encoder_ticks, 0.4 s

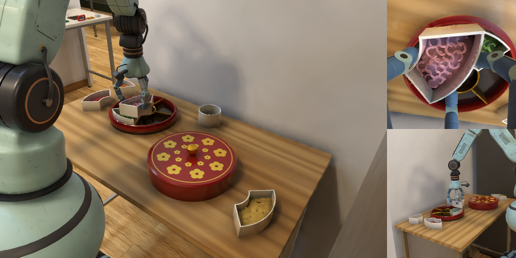R joints -19 21 118 -5 33 -50, 381 139 108, -1 0 -100, 29 96 0, 70, tips 0 -52 146, 33 20 146, -33 19 146. Torso joints 260. Base. Camera -227 -514 556, 69 48 -54, 58 -81 3
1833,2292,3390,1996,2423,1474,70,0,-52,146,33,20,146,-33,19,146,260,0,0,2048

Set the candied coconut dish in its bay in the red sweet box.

1864,2334,3298,2013,2465,1842,55,0,-42,145,28,12,145,-28,13,145,260,0,0,2048
